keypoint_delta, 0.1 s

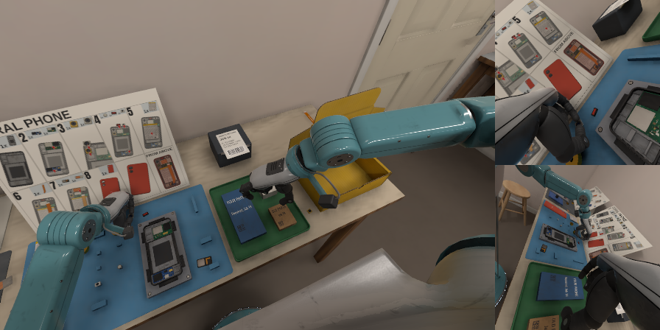R 45 456 255, 4 100 -1, -98 4 19, 40, tips 15 9 115, 15 85 117, 6 44 75. L -333 578 268, -2 100 4, 15 4 -99, 2, tips 18 -34 106, 19 -58 108, 6 -44 64. Base. Head -23 52. Camera 587, 0 78 62, 100 0 0

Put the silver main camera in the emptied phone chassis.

R500500500504500499495500501t500500500i500500500m500500500 L503484498498500504507500496t500494498i500506498m500499499 B500500500
